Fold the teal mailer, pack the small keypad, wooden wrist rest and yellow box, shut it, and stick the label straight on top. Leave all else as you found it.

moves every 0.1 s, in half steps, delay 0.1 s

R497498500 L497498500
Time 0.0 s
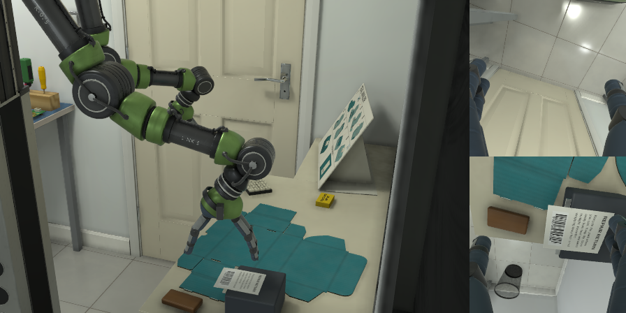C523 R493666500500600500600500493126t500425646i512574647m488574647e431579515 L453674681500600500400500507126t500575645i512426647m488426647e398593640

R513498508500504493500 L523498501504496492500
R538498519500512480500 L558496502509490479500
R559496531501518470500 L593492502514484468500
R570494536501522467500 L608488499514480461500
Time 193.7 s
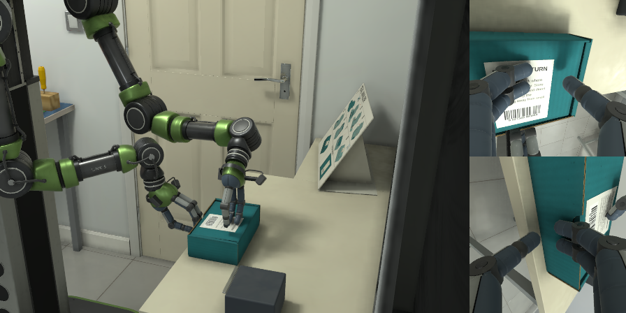C523 R471691569572565475561424479016t500483645i512516646m488516646e360643549 L497678554492594467468466411035t500526645i512475647m488473647e431631631

Ri500502501
L498500501500498500500
L495506504500494500500
L487508507500492500500
L475506510
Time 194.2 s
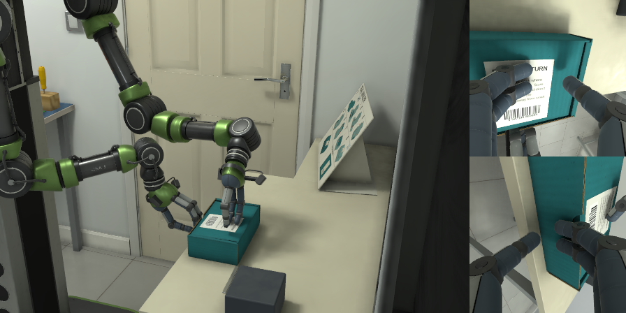C523 R471691569572564475561424479016t500483645i512516647m488516646e360643549 L496678554492594467469466411034t500526645i512475647m488475647e431632631

Ri500503500 L464504511
L458504513
L456502514m500499500
L456502514i500499500
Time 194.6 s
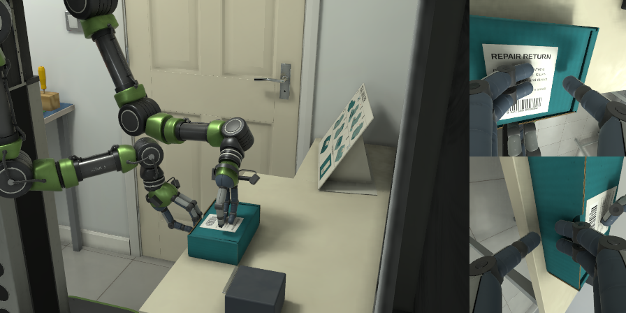C523 R471691569572564475561424479017t500483645i512516646m488516646e360643549 L492679555494594466472466410032t500526645i512476647m488476647e426634634

Ri500502501 L456502514
L457502512
L465500510m500498500
L477500506
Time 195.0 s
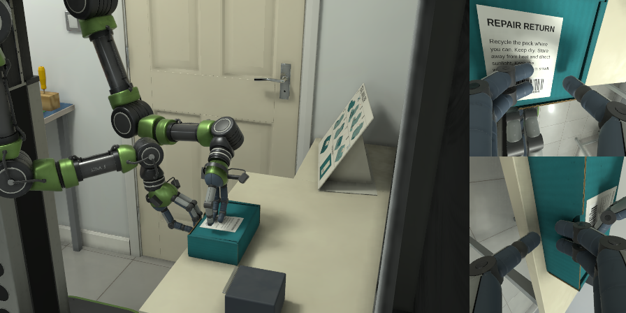C523 R471691569572564475561424479017t500483645i512517646m488516646e360643549 L485679558494594466472466410033t500526645i512476646m488476646e420637637

hold
L496500501
hold
Lm500499501
R494498502 L498496501
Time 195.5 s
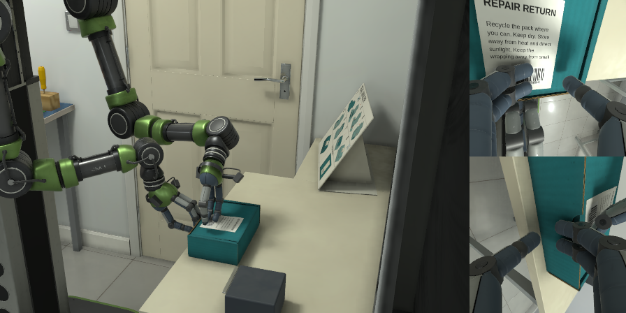C523 R471691569572564475561424479017t500483645i512516646m488516646e360643549 L482679558493594466472466410033t500526645i512476646m488475646e417638638

R466492505 L500472500
R435480502i500502501 L505446504
R420460478i500499500 L521426526m500501500
R425440448 L536424553
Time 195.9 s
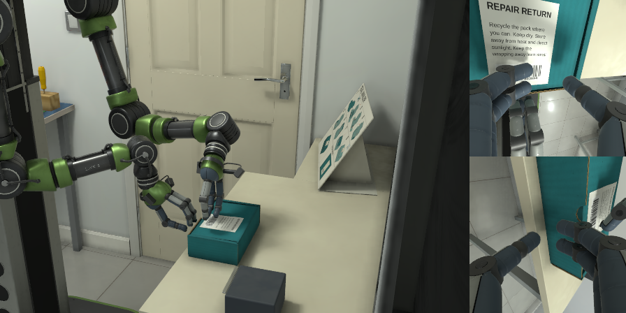C523 R464689569572564475561424479017t500483645i512518647m488516646e357643547 L483674559493594466472466410034t500526645i512476646m488474647e418638638

R437426422 L552426576
R444420412 L559428586
R447420410499500498500 L563428591
R450424413 L560434587
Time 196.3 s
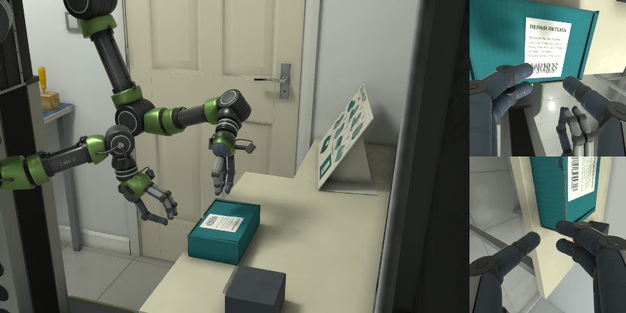C523 R454677557572565475561424479017t500483645i512517647m488516646e344641543 L492661571493594466472466410033t500526645i512476646m488475647e423637639

R463446438 L542452561
L521474532
hold
hold
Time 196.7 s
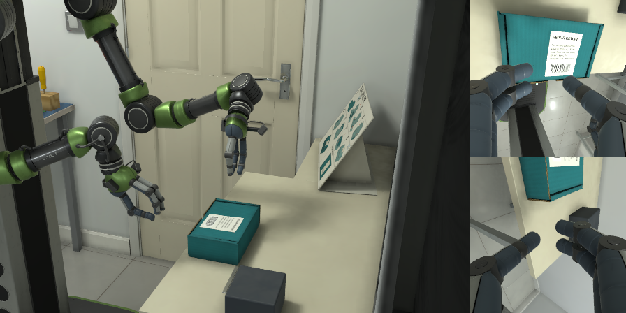C523 R448668547573564475561423479017t500483645i512517647m488516646e335640545 L499654581493594466472466410033t500526645i512475646m488475647e429634641

R498498501
hold
hold
hold
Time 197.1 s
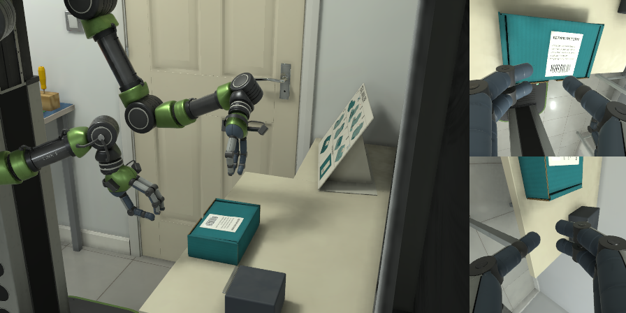C523 R448668547573564475561423479017t500483645i512517647m488516646e335640544 L499654581493594466472466410033t500526645i512475646m488475647e430634641

hold
hold
hold
hold
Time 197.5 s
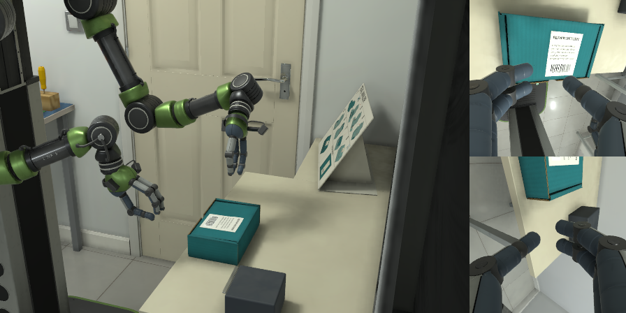C523 R448668547573564475561423479017t500483645i512517647m488516646e335640544 L499654581493594466472466410033t500526645i512475646m488475647e430634641

done
